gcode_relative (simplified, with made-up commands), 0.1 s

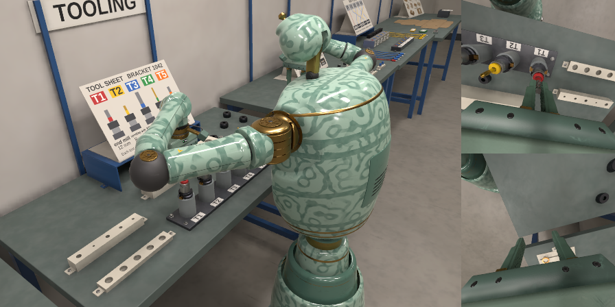R 370 -459 1069, 1 1 -100, 100 -4 1, 54. L 375 274 1002, 1 0 -100, 1 100 0, 11. Base. Camera -358 976 1602, 53 -69 -48, -80 -59 -4

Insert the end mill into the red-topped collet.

T2 G91 G1 X0.0 Y0.0 Z0.0 A0.0 B0.0 C0.0 S0.0
